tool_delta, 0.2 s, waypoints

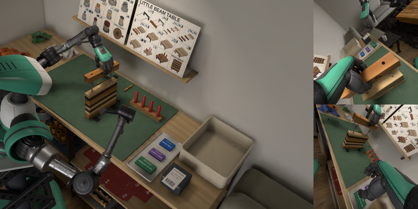R -14 1122 1053, -1 100 -1, 1 1 100, 52, tips 15 13 124, 21 80 126, 4 80 126, -13 81 121, -27 83 109. L -158 1084 1424, 0 100 0, -74 -1 67, 33, tips 14 -22 124, 21 -70 125, 4 -71 125, -13 -71 122, -28 -69 109. Base. Camera 2232, 9 67 74, 99 -14 0

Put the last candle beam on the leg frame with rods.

R500500500500500500501t500499500i500501500r500500500l500500500 L495485509501500500485t500477493i500512497m500505498r500503499l501502500 B500500500
